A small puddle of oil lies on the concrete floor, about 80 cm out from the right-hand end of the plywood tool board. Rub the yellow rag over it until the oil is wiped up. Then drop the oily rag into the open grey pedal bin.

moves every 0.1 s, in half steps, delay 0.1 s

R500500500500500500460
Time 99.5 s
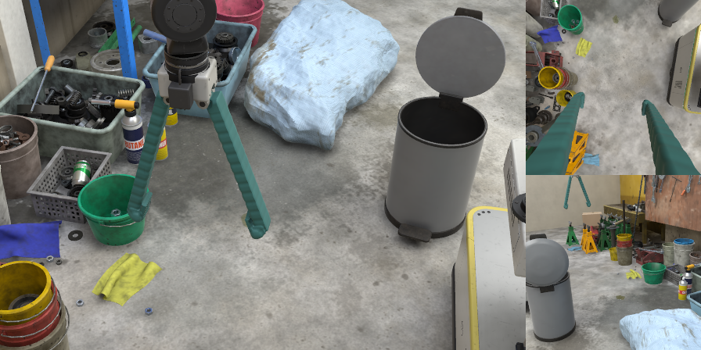C538 R473703480500600500598500480190e571516496

R495510513500496500460
R484528532502488502460
R474550553502478502500
R465564567505472503500
R461572576505470505500
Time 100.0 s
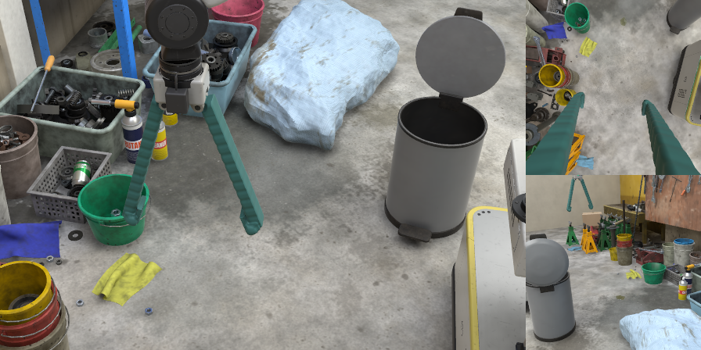C538 R469711488500600501600500492190e566519498

R461570578505470505500
R460570578508470507500
R459572576508470507460
R461572576508470507460
R461572578508470507460
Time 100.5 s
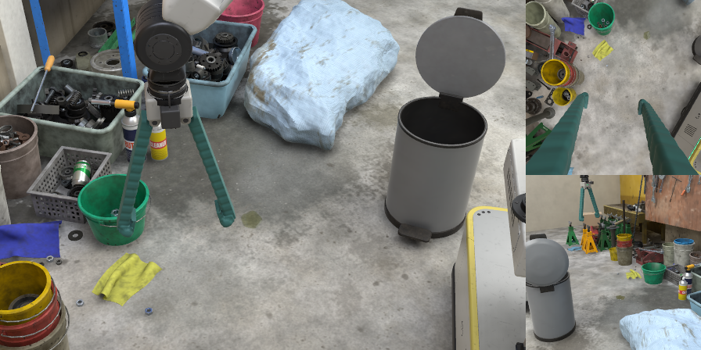C538 R457732511497600504597502523158e550534509

R461572578508468507460
R460572578505468505460
R459572576505470505460
R460570578508470507460
R460570578508470507460
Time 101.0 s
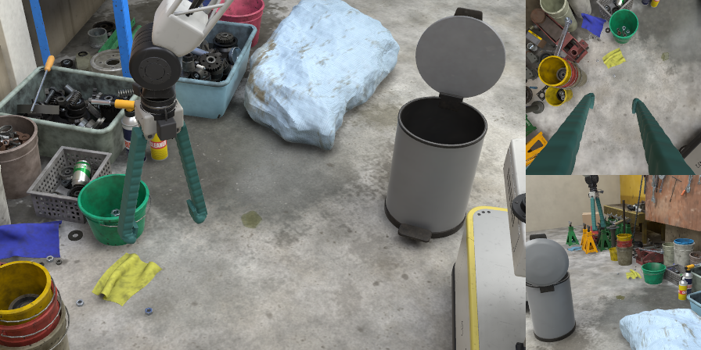C538 R447750529493600506588503547123e540546518

R461572576508468507460
R461572576506468507466
R459570576506470507500
R460572578508470507500
R459572576508468507500
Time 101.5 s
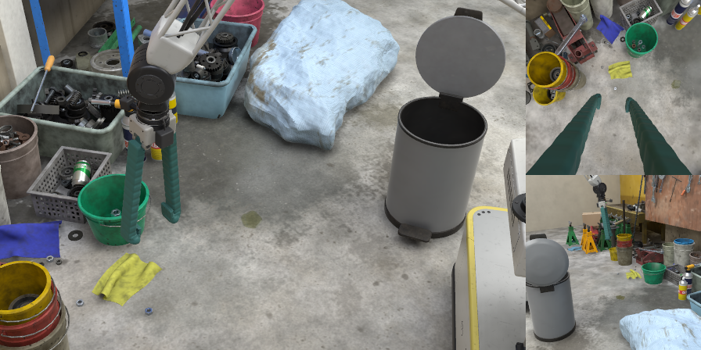C538 R436769550488599507571504570078e530563531

R459572576506470507500
R461574574506470507500
R462578572508470507500
R459580568508468507500
R460586564506468507500
